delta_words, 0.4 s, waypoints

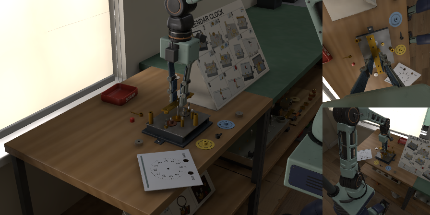R 48 565 1144, -1 100 0, 82 1 -58, 21. Base. Camera 671, 0 46 89, 100 0 0

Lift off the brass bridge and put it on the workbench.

R left 28 up 38 near 7 tipaway 0 close 21
